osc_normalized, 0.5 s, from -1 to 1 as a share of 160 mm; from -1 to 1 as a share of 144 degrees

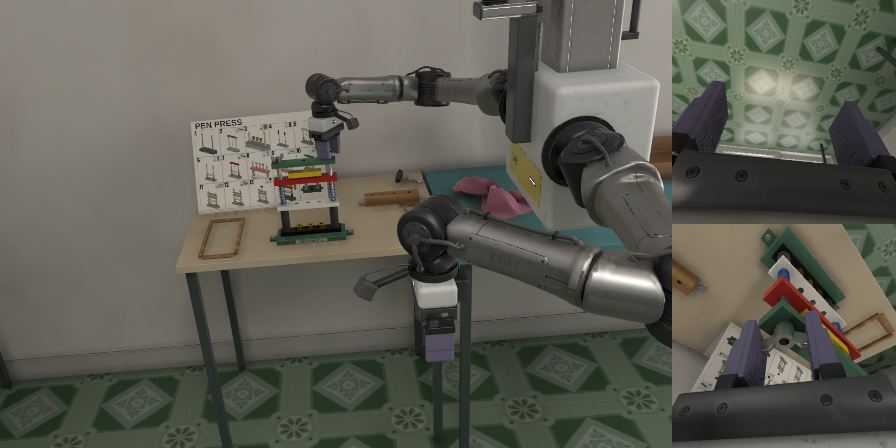R 486 -466 1019, -1 1 -100, 56 83 0, 37. L 340 420 1049, 0 0 -100, 0 -100 0, 94. Base. Camera 457 1200 1628, 1 -89 -45, -100 2 -8

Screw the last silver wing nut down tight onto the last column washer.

[-0.001, 0.003, -0.001, -0.004, -0.003, -0.429, 0.42, 0.000, 0.000, 0.000, 0.000, 0.000, 0.000, -1.00, 0.000, 0.000, 0.000]
